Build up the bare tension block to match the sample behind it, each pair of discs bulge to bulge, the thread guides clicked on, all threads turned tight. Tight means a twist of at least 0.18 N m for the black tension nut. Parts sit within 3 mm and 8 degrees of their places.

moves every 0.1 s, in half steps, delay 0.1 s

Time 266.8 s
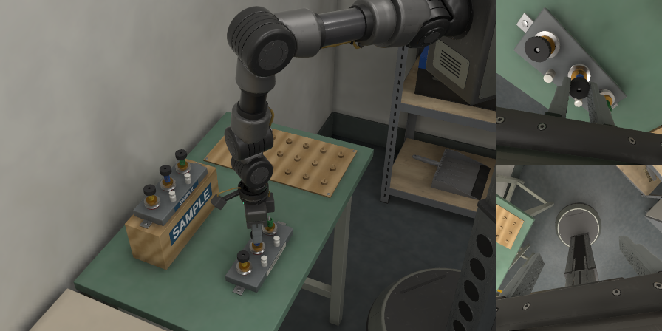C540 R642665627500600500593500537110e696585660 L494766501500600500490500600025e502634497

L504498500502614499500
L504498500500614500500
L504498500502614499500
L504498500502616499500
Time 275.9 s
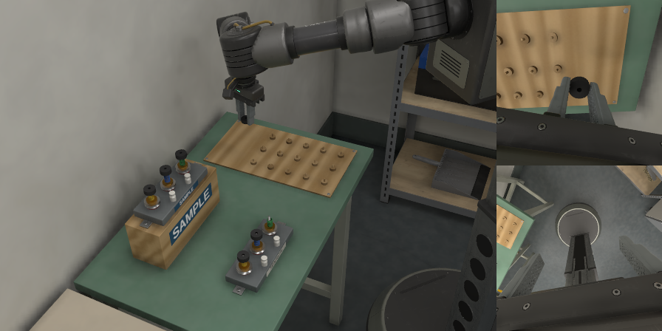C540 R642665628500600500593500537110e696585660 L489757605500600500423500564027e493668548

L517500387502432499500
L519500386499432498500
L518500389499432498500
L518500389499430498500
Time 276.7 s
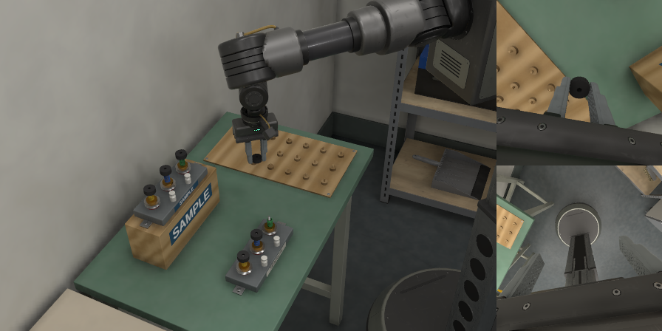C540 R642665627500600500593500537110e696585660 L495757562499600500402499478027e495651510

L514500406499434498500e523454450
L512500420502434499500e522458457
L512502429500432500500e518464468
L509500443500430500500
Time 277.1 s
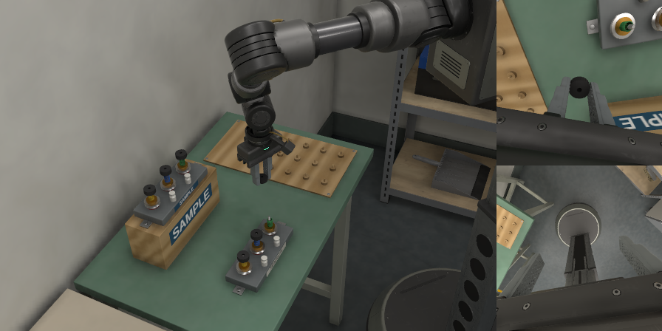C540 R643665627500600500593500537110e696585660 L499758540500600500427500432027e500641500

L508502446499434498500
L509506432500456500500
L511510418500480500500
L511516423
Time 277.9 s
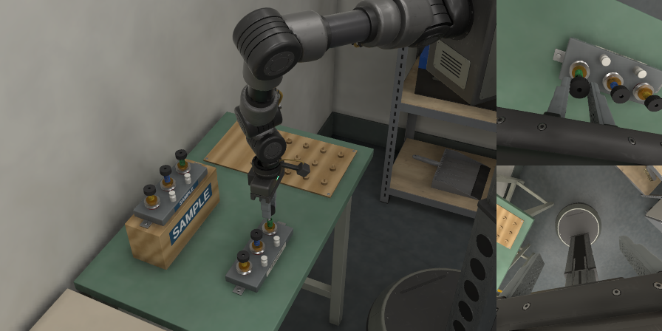C540 R643665627500600500593500537110e696585660 L502761516500600500464500407027e505633493

hold
L503500501
L502502499
L500508500
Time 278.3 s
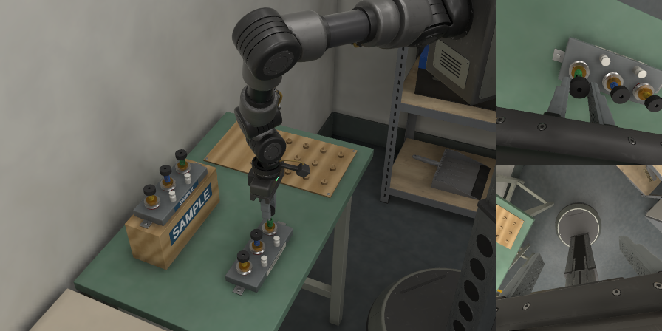C540 R642665627500600500593500537110e696585660 L502762516500600500463500407027e505633493

L498512501
L499514503
L501514502
L500516500
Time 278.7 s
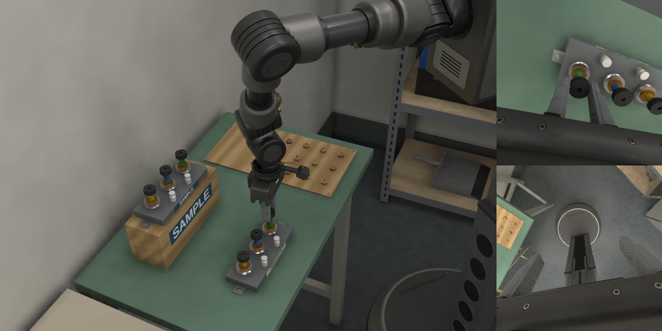C540 R642665627500600500593500537110e696585660 L502764516500600500463500407026e504635494

L500514500
hold
hold
hold
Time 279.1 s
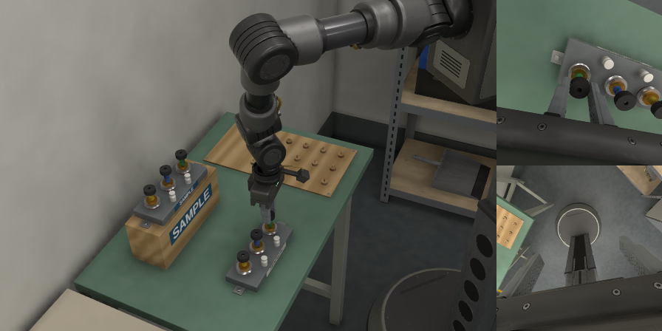C540 R643665627500600500593500537110e696585660 L502766516500600500463500407026e503637495

L502502499500544500500
L502502499500590500500
L502502499500616500500e499504503
L502502499500620500500
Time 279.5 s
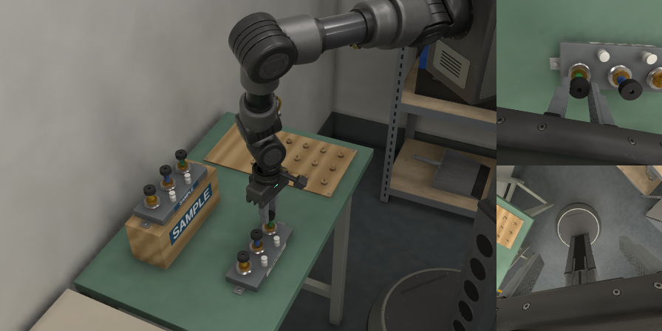C540 R643665627500600500593500537110e696585660 L502766516500600500431500427026e502637496

L502502499500618500500
L502502499500620500500
L502502499500620500500
L502502499500620500500
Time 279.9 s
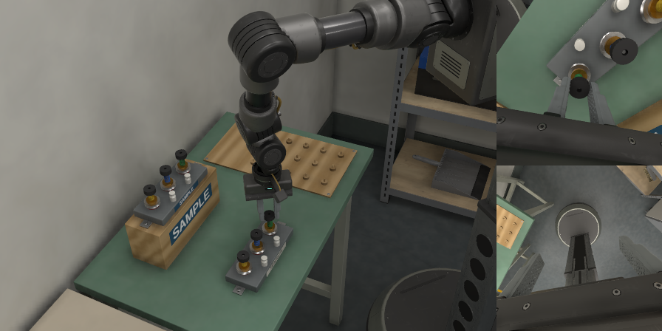C540 R643665627500600500593500537110e696585660 L502766516500600500400500500026e502636496

L502502499500618500500
L502502499501618502500e500504500
L502502499501620502500
L502502499500618500500
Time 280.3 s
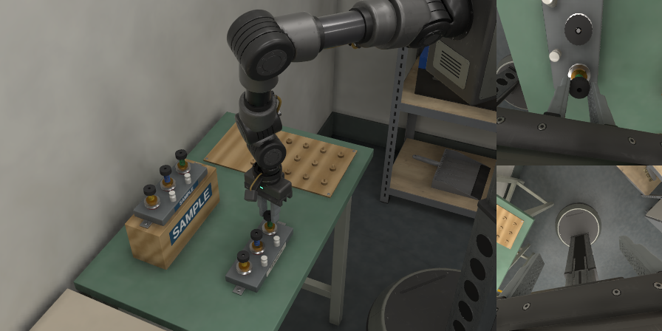C540 R643665627500600500593500537110e696585660 L502766516500600500425500566026e502636497

L502502499500618500500
L502502499500618500500
L500502500500620500500
L500502500500620500500
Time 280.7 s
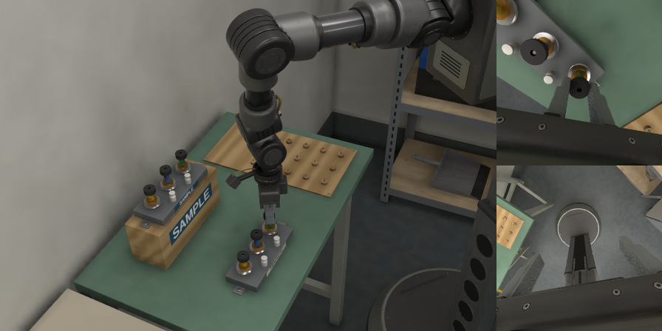C540 R643665627500600500593500537110e696585660 L502766516500600500505500600026e501636498

L500502500500620500500
L500502500500618500500
L500502500500620500500e500504500
L500502500500620500500
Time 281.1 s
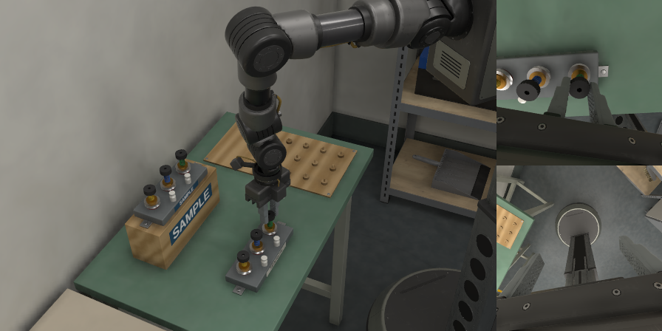C540 R643665627500600500593500537110e696585660 L502766516500600500577500564026e501636500

L500502500500618500500
L500502500500620500500
L500500500500618500500
L500500500500618500500
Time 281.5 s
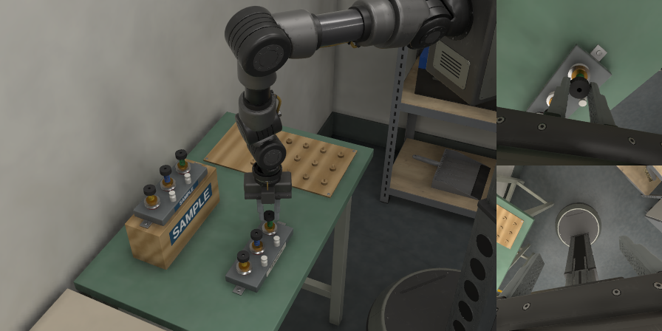C540 R643665627500600500593500537110e696585660 L502766516500600500600500497026e500635500

L500500500500618500500
L500500500500608500500
L502500499500572500500
L502500499500532500500
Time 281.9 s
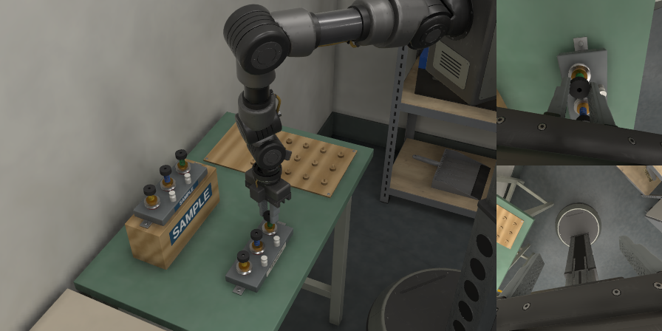C540 R643665627500600500593500537110e696585660 L502766516500600500568500427026e500635501

hold
hold
L502500499500500500510
L502500499500500500508
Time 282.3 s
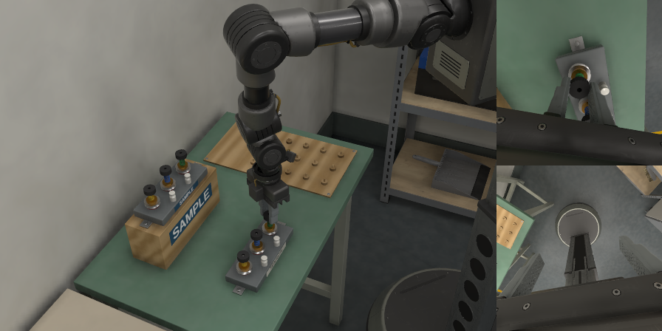C540 R642665627500600500593500537110e696585660 L502766516500600500557500418026e500635502

hold
hold
L499500503500492500500
L501502502500452500500e503506492
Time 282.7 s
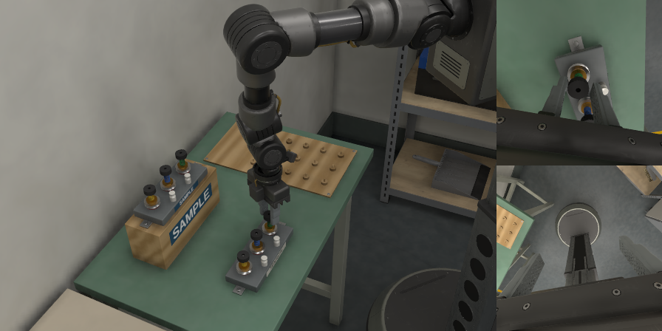C540 R643665627500600500593500537110e696585660 L502766516500600500557500418034e500635502

L502504499500410500500
L501502497500386500500
L501500497500382500500
L501500502500380500500
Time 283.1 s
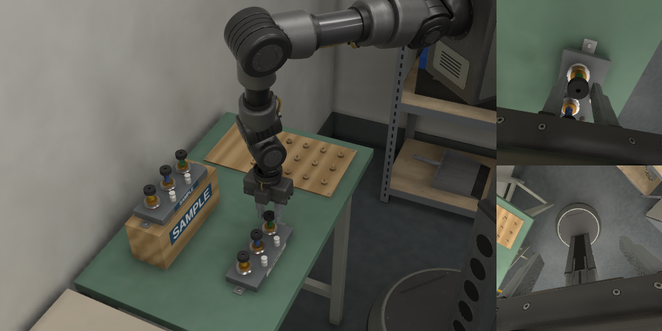C540 R642665627500600500593500537110e696585660 L503767516500600500590500456034e500636500

L501500502500380500500
L500500500500380500500
L500500500500378500500
L500500500500380500500e504502489
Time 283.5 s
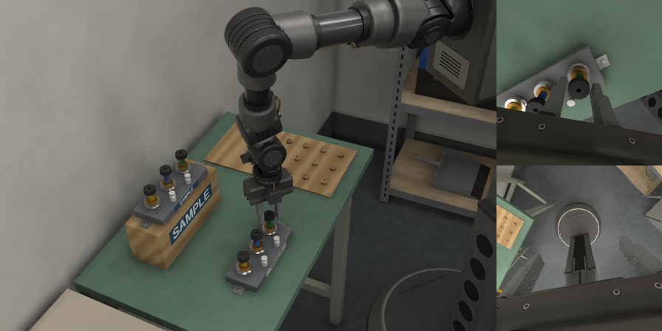C540 R643665627500600500593500537110e696585660 L502767516500600500589500547034e500636500

L500500500500380500500
L500498500500380500500
L502500499499378498500
L502498499500378500500
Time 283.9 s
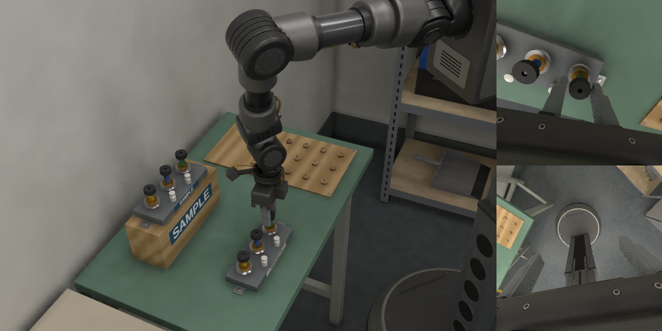C540 R643665627500600500593500537110e696585660 L502767516500600500535500594034e501636499

L500500500500378500500
L500500500500380500500
L500500500499380498500
L502500499499380498500e505506491
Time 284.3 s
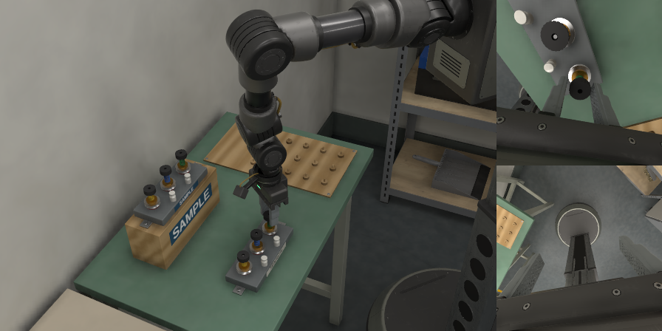C540 R643665627500600500593500537110e696585660 L502767516500600501445500583034e501636498

L500500500500378500500
L501500502500378500500
L500498500500380500500
L500498500499382498500
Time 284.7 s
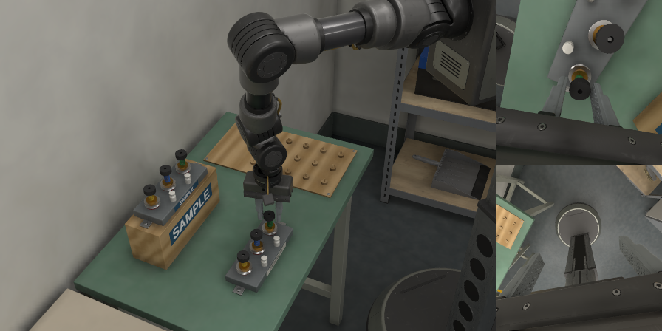C540 R643665627500600500593500537110e696585660 L503767516500600501401500514034e502637497

L500500500499380498500
L500500500500380500500
L500500500500378500500e503502492
L500498500500378500500
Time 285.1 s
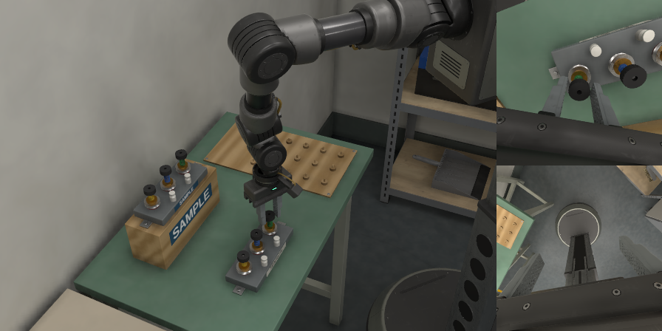C540 R642665627500600500593500537110e696585660 L503767516500600500423500436034e502637496

L500500500499380498500
L502500499499382498500
L500500500500388500485
L500500500500426500500
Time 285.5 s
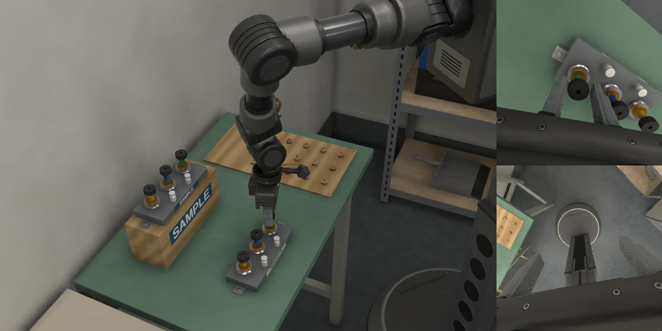C540 R642665627500600500593500537110e696585660 L503767516500600500495500400034e503638495

L501500502500468500500
Le505502491
hold
L502498499500500500500
